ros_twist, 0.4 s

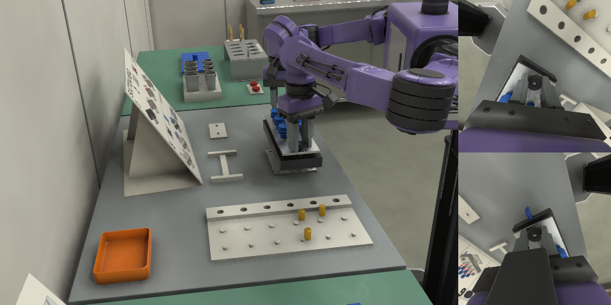R 422 5 108, 0 0 -100, -100 8 0, 29. L 376 221 106, 0 0 -100, 83 56 0, 28. Base. Camera 404 1249 595, 12 -89 -44, -99 -11 -5

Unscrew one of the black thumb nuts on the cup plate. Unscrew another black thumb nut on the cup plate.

right_twist: {linear: {x: 0.002, y: 0.003, z: -0.001}, angular: {x: 0.00, y: 0.00, z: -1.66}}
right_gripper: {position: 0.039}
left_twist: {linear: {x: -0.002, y: -0.002, z: 0.002}, angular: {x: -0.01, y: 0.01, z: -1.66}}
left_gripper: {position: 0.039}
cmd_vel: {linear: {x: 0.000, y: 0.000}, angular: {z: 0.000}}
